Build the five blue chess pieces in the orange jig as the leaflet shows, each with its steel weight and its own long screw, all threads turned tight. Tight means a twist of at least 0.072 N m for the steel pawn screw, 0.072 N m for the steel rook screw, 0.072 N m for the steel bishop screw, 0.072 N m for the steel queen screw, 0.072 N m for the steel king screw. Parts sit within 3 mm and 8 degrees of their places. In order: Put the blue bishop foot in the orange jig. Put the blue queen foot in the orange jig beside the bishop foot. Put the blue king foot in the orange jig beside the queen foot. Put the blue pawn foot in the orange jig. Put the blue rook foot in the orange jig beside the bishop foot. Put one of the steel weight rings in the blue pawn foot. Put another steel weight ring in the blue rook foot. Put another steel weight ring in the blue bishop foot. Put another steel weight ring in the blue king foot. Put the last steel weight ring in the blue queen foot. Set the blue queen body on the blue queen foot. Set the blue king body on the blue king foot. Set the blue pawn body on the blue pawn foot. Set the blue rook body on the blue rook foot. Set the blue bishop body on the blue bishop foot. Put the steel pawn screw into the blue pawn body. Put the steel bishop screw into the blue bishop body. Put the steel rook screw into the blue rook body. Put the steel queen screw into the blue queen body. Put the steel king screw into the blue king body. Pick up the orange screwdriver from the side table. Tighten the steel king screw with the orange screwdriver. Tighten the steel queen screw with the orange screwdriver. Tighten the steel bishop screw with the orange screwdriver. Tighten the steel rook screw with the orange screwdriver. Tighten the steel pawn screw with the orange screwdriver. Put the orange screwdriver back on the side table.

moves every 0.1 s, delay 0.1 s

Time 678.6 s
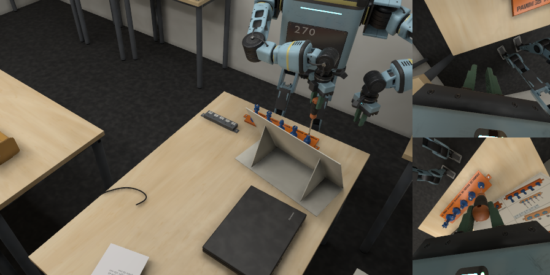C543 R611730547499600500527501404031e551688592 L669758552500600500459500591021e741677559

R501495499499473500500
R501498498500453500500e499488497
R501500497500446500500
R502500497500444500500
R503501498500443500500
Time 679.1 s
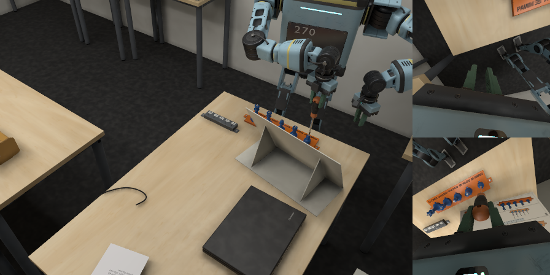C543 R612728547500600500573500431031e551685591 L669758552500600500459500591021e741677559

R503500499499443500500
R503500500499444501500e500490498
R503500501499444501500
R503500501500444500500
R503500501500443500500
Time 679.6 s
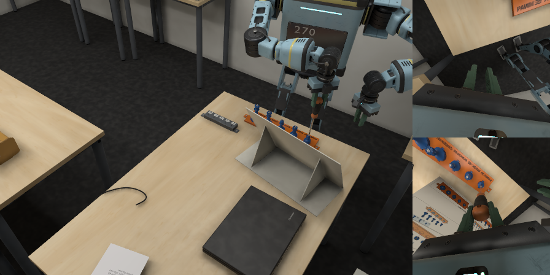C543 R613729546499600499595501532031e552680590 L669758552500600500459500591021e741677559

R502499502500443500500
R502500503500444501500e499493499
R501500503499444501500
R501500503499444500500
R500500503500443500500
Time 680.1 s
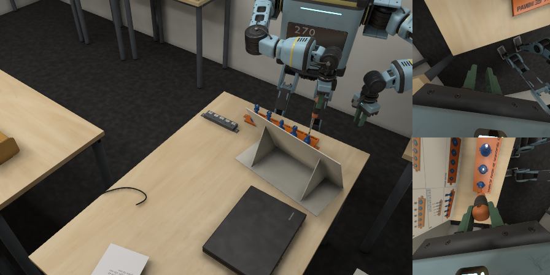C543 R614729547499600500517500599031e552678589 L669758552500600500459500591021e741678559

R499500503500443500500
R499500502500444500500e497493500
R498500502500444500500
R497499502499443500500
R497500502499443500500
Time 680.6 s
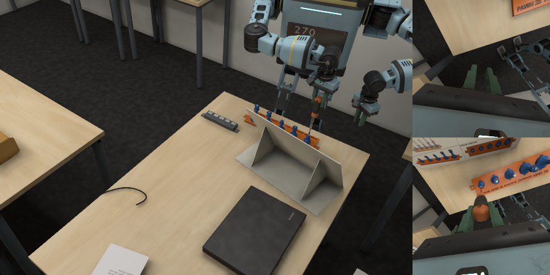C543 R614729548500600500421500561031e550675589 L669758552500600500459500591021e741678559

R497500501500444501500
R498500500500447501500e499495500
R499501500500466500500
R499502500500486500500
R500504500
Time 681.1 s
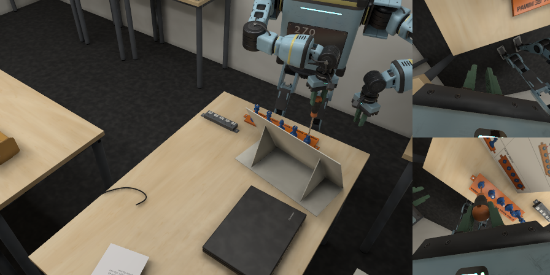C543 R613729549499600500404499472031e549674589 L669758552500600500459500591021e741678559

R500506500
hold
R500504500500500500500
hold
hold
R501504500500524499500
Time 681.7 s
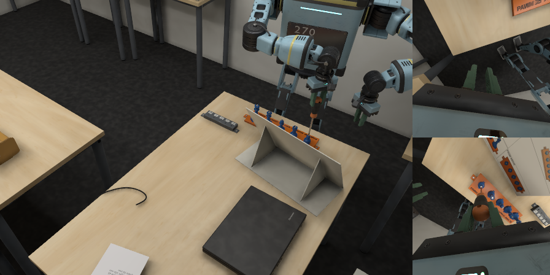C543 R613730549499600500405499469031e549674589 L669758552500600500459500591021e741678559

R502504500500549499500e501504501
R502504500500558500500e502504500
R503504499501559500500e503505500
R502504498501559500500e503507500
R502504498501559499500e503507500
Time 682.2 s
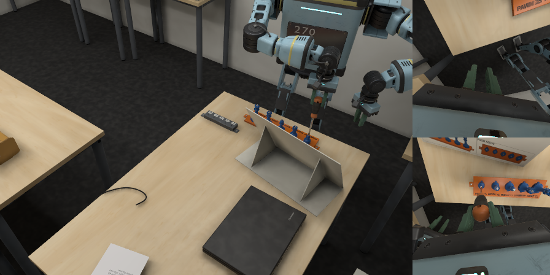C543 R614730549500600500411500546031e550676589 L669758552500600500459500591021e741678559

R501504497501559499500e502507500
R501504497501559500500e503507500
R500504498501559500500e502507501
R499504498500559500500e501507501
R499504498501559499500e501508501
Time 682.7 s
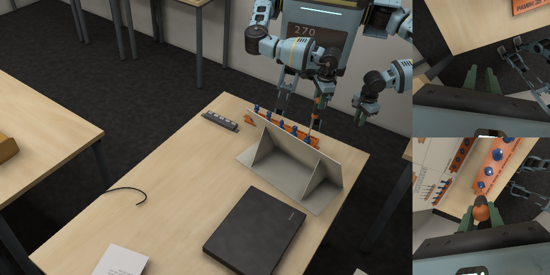C543 R614730547499600500502500600031e551678589 L669758552500600500459500591021e741678559

R498504497501559499500e501508501
R498504498501558499500e500508502
R498504499501558499500e500509502
R497504500501559499500e499509502
R497504500500559499500
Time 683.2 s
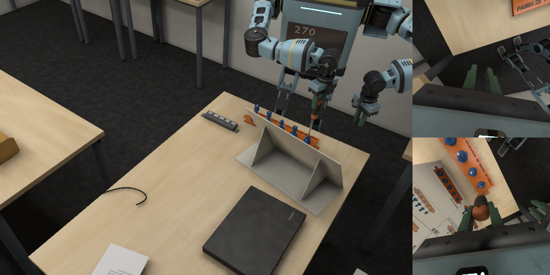C543 R613730546499600500590501544031e552681590 L669758552500600500459500591021e741677559

R497503501500559499500
R498503501501559499500
R498503501501559499500e499510503
R498503502500559499500
R499503503500559499500
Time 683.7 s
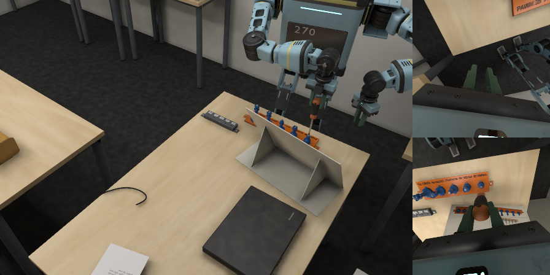C543 R612730547499600500579501439031e551686591 L669758552500600500459500591021e741677559

R499502502500554499500e500510503
R500499501500529500500
R500495500500501500500
R501495498499473500500
R501498498500453500500
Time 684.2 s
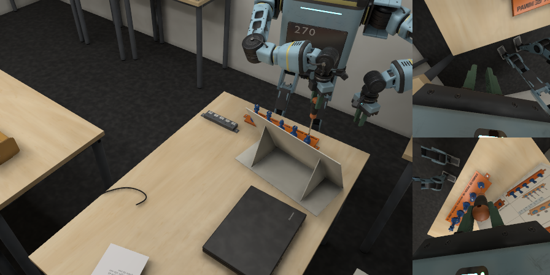C543 R611729547499600500525500403031e551689592 L669758552500600500459500591021e741677559

R501500498500445500500
R502500498500443500500
R502500498500444500500e500489497
R503500499499444500500
R503500500499444500500
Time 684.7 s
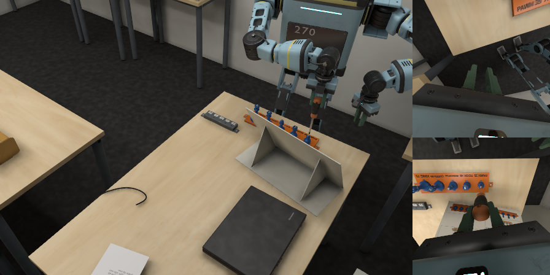C543 R612729546500600500595500469031e551684590 L669758552500600500459500591021e741677559

R503500501500443501500
R503500501500443501500
R503500501499444500500e500491499
R502500502499444500500
R501499502500443500500
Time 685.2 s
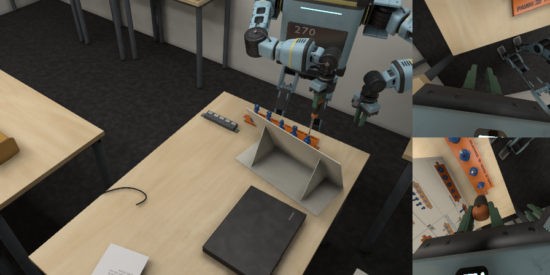C543 R614729546500600500573500569031e552680590 L669758552500600500459500591021e741677559

R501501503500443500500
R502500503499443500500
R500500503499443501500
R499500503500444501500e497493499
R499500503500444500500
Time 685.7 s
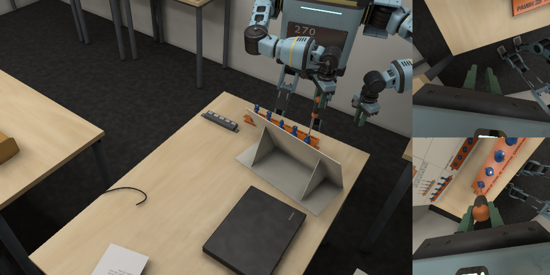C543 R614729548500600500473500596031e551678590 L669758552500600500459500591021e741677559

R498499502500444500500
R498499502499443500500
R497500501499443500500
R497500500500444500500e497494500
R497500500500448501500
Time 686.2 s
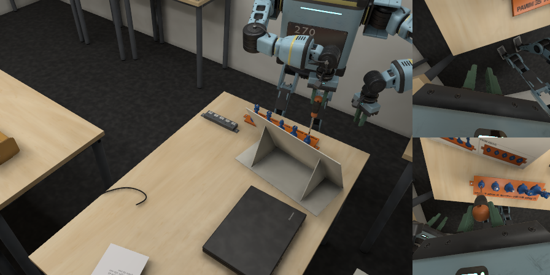C543 R613729549500600500402500521031e549676590 L669758552500600500459500591021e741677559

R498501500500466500500
R500502500500486500500
R500504500500496500500
R500506501
R500505500
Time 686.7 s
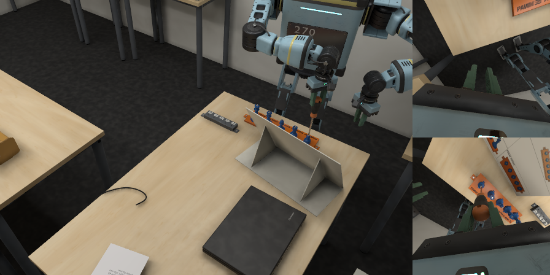C543 R613730549500600500405500468031e549675589 L669758552500600500459500591021e741678559

hold
hold
hold
R501504500500525500500
R502504500500550500500e502504500
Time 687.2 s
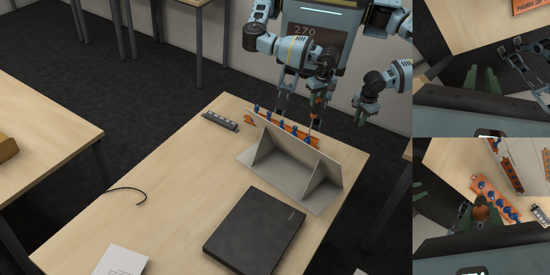C543 R613730549500600500404500473031e549675590 L669758552500600500459500591021e741678559

R503504500500558500500e502504500
R503504499500559500500e503505500
R502504498501559500500e503506500
R501504497501559499500e503507501
R501504498501559499500e502507501
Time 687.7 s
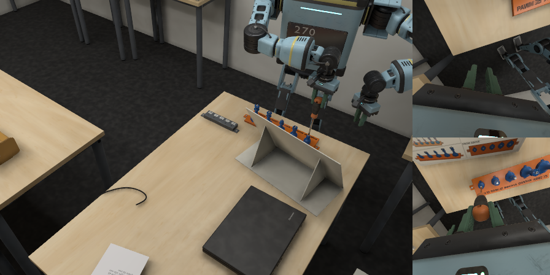C543 R614730548500600500431500572031e550677589 L669758552500600500459500591021e741678559

R501504498501559500500
R500504497501559500500
R499504497501559499500
R499504498501559499500e501507501
R498504498501559500500e501506501
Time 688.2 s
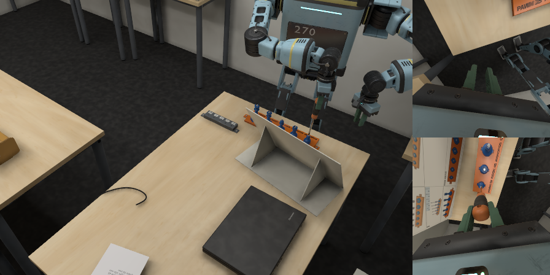C543 R614730547500600500534500594031e552680590 L669758552500600500459500591021e741677559

R498504498501559500500e500508501
R497504499501559499500e499509502
R497503500501559499500e499509503
R497503500501559499500
R497503501501559499500
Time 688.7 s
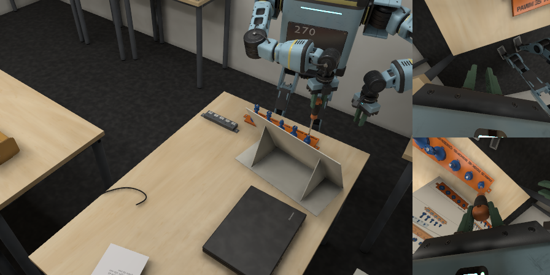C543 R613730546499600500599501512031e552683590 L669758552500600500459500591021e741677559

R498503501500559499500
R498503502500559499500e499510502
R498503502501559499500
R499503502501559499500
R500502502500555499500e501510503
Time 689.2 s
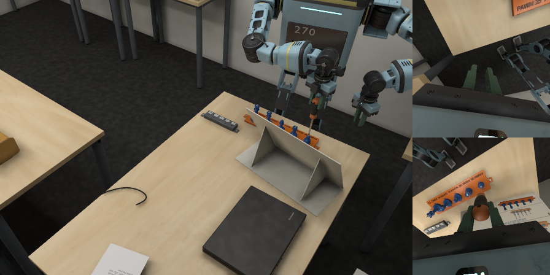C543 R611730547500600500555500416031e552688592 L669758552500600500459500591021e741678559

R500499502500530500500e497498500
R500495500500501500500e495487498
R500495498500473500500e496485497
R501498498500453500500e498488498
R502501498500445500500
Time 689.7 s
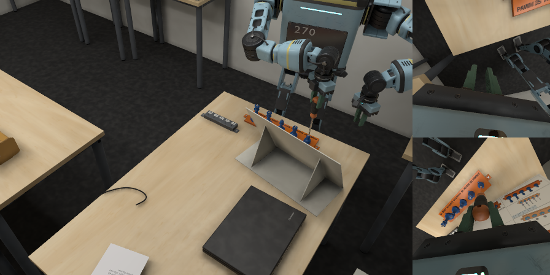C543 R611729547500600500547500412031e551686591 L669758552500600500459500591021e741677559

R502499498499444500500
R502500498499444500500
R502500499500444500500
R503500500500443501500e501490498
R503500500499443501500
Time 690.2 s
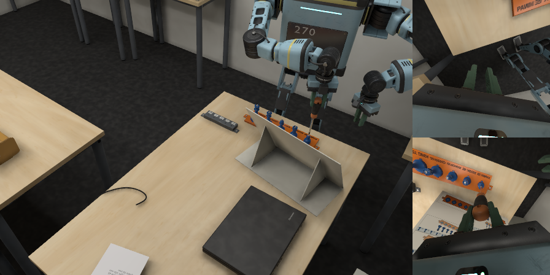C543 R613729546500600500600500499031e551683590 L669758552500600500459500591021e741677559

R503500501500443500500
R503500502500444500500
R502500502499444500500
R502500502500443500500e500493499
R502500503500443501500
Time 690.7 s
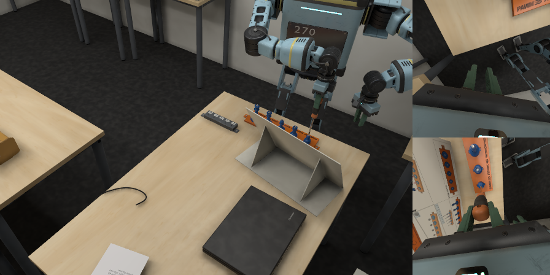C543 R614729547500600500547500588031e551679590 L669758552500600500459500591021e741677559

R501500503499444501500
R500500503499443500500
R499499503500443500500
R499500503500444500500e497493500
R498500502500444500500
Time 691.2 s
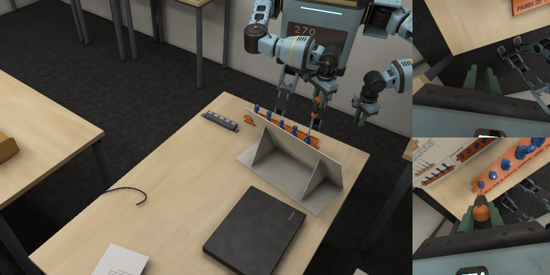C543 R614729548500600500444500583031e551677589 L669758552500600500459500591021e741677559

R497500501500444500500
R497500502499443500500
R497500501499443500500
R497500500500447501500
R499500500500466500500
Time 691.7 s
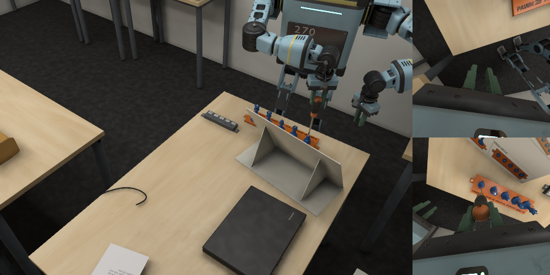C543 R613729549500600500400500490031e549675590 L669758552500600500459500591021e741677559

R500501500500486500500
R500505500
R500507500e500500500
R500505500500500500500
hold
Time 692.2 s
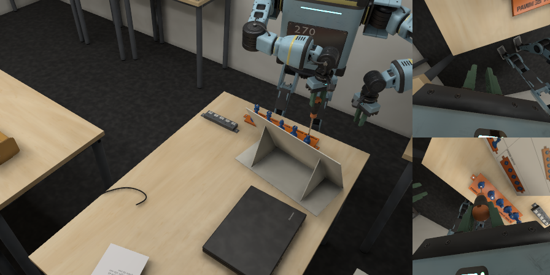C543 R612730549500600500405500469031e549674590 L669758552500600500459500591021e741677559

hold
R501504500500523500500
R502504500500546500500
R502504500500554500500
R502504499500555499500e502504500
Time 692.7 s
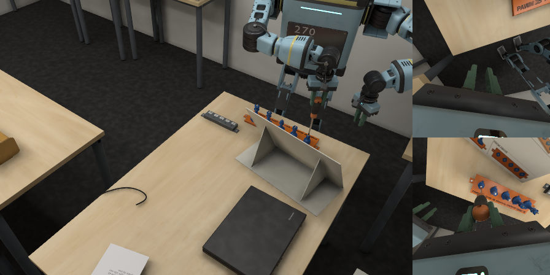C543 R613730549499600500401499512031e549675590 L669758552500600500459500591021e741677559

R502504498501556499500e502503499
R502504498501556500500e503505499
R501504498501556500500e503507500
R501504497501555499500e502506501
R500504497501556499500
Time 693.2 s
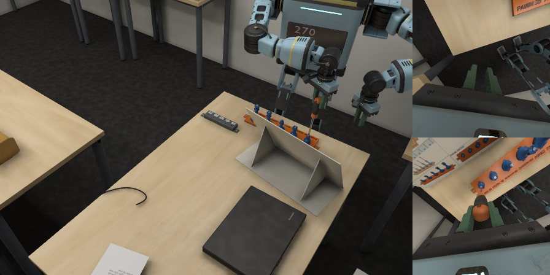C543 R614730548500600500460500592031e550677589 L669758552500600500459500591021e741678559

R500504498501556500500
R499504498501556500500
R499504498501553499500
R499504499501533499500e499503501
hold
